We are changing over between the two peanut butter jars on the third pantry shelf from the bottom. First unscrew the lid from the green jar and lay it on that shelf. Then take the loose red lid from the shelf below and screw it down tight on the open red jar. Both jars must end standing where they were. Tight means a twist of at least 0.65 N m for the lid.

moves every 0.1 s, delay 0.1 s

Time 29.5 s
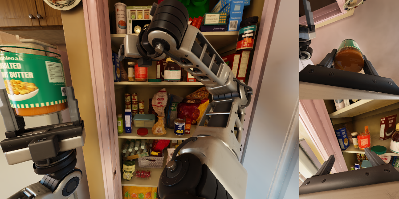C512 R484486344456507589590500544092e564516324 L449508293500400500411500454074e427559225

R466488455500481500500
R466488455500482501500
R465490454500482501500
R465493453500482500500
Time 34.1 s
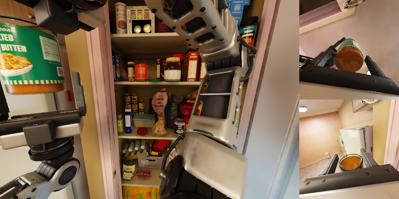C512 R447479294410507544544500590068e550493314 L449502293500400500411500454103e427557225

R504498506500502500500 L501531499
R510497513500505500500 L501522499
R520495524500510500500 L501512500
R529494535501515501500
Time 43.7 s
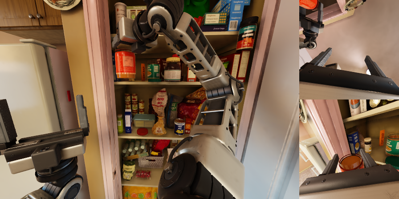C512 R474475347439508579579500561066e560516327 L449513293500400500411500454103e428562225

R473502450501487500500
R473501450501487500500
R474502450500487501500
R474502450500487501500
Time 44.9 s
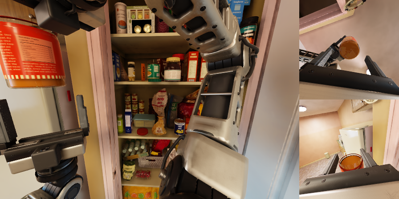C512 R447479294410507544544500590066e550493314 L449513293500400500411500454103e428562224

hold
hold
R500498500
hold
R500497500
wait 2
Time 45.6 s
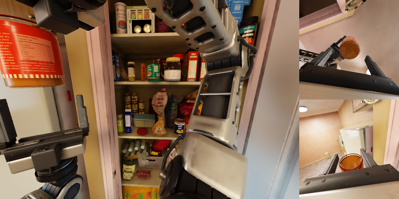C512 R447479294410507544544500590066e550493314 L449513293500400500411500454103e428562224

hold
L500494500
L500486500
L500476499
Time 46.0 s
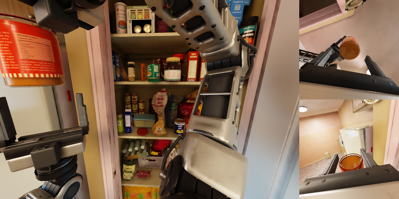C512 R446479294410507544544500590066e550493314 L449511293500400500411500454103e428562224

L499469499e496482500
L500469500e497481500
L500475500e499486502
L500485500
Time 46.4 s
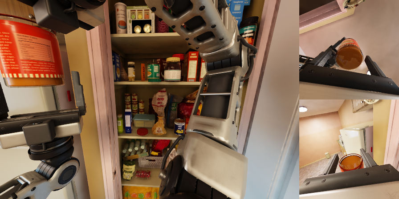C512 R446479294410507544544500590066e550493314 L448499293500400500411500454103e427555225

hold
L500499500
L500500500500500500460
L500500499500500500460
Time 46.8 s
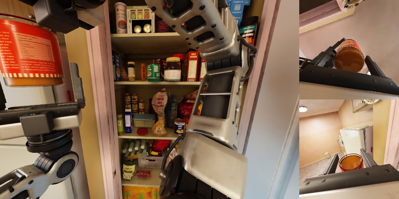C512 R446479294410507544544500590066e550493314 L448496293500400500411500454103e427553225

L501500499500500500460
L501500500500500500460
L501500500500500500490
L500500500500500500490
L500500499500500500490
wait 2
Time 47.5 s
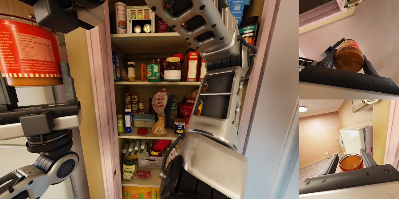C512 R447479294410507544544500590066e550493314 L448496293500400500411500454073e426553225

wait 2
R500500500500500500524
hold
L501499500
hold
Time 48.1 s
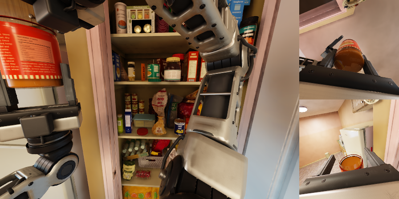C512 R447478294410507544544500590090e550493314 L448497293500400500411500454073e426554225

hold
hold
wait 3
R501501499
hold
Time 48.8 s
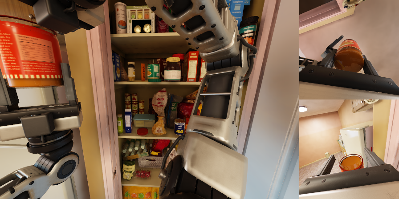C512 R446479294410507544544500590090e550493314 L449497293500400500411500454073e427554225

hold
hold
L500503499
R501500501 L500509499
R503500506500503500500 L500516500
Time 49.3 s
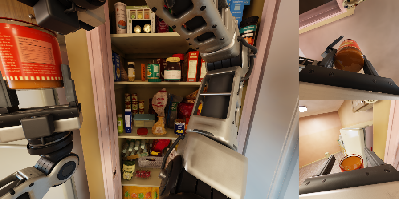C512 R447479294410507544544500590090e550493314 L448498293500400500411500454073e427554225

R506501514500506500500 L500520500
R512503525499511500500 L500516500
R518504536497515499500 L500509500
R521505542497518498500
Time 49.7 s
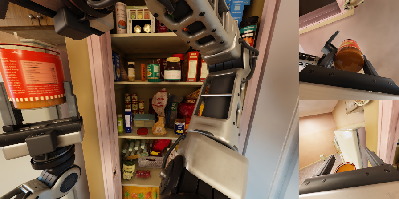C512 R450480302416508554554501584090e552494314 L448506293500400500411500454073e427559224

R522505543498519499500 L501499500
R523505543498519499500
R523506543497519499500
R523511542497519499500e502506506
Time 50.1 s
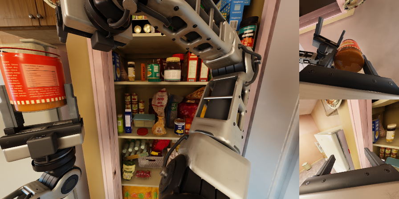C512 R460482321434512574575503566090e555497315 L448507293500400500411500454073e427559224

R522517541497518498500
R521525539498518498500
R521531537498518499500
R521535536498517499500
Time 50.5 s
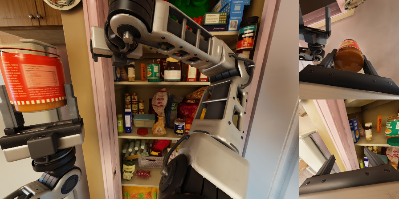C512 R469491339457517589590503543090e556501318 L448507293500400500411500454073e427559224

R521537536497517499500
R521537535497517499500
R520536535498517499500e502503502
R521536535498517499500e501500499
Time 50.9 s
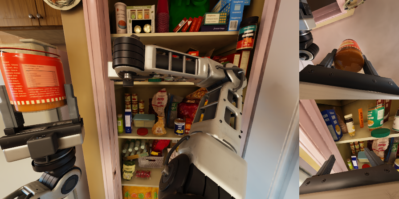C512 R478507355480521596598503519090e557506323 L448507293500400500411500454073e427559224

R520536534498517499500e498500502
R516535535497515499500e493494499
R511533535498513499500e490493502
R505530534499510499500
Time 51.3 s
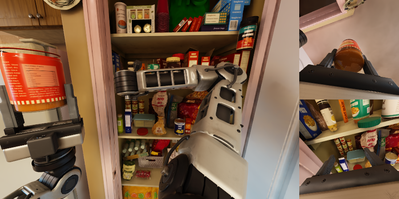C512 R486522370504524597600502496090e556505323 L448507293500400500411500454073e427559224

R500529534498508499500
R498526532498506499500
R498522527499505500500
R499515518500504500500
